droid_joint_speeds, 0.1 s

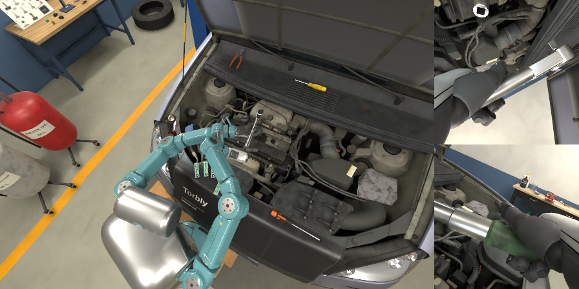R joints 129 -7 -104 67 73 -115 142, 606 -44 1074, 42 -14 -90, 22 -94 25, 0, tips 66 95 79, 21 32 70, 5 33 60. L joints 90 18 -60 69 -98 18 -1, 763 -4 1166, 61 -50 61, -30 57 76, 0, tips 55 -100 78, 22 -54 80, 5 -49 71. Torso joints 206. Base. Camera 247 -279 2006, 30 37 -88, 70 -71 -7

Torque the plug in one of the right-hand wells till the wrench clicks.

[0.00, 0.00, 0.00, 0.00, 0.00, 0.00, 0.00, 1.00, 0.000, 0.000, 0.000, 0.000, 0.000, 0.000, 0.000, 0.000, 0.000, 0.01, -0.05, 0.00, -0.07, 0.05, 0.00, -0.06, 1.00, 0.026, 0.010, 0.007, 0.000, 0.006, -0.009, 0.000, 0.000, 0.000, 0.000, 0.000, 0.000, 0.00]
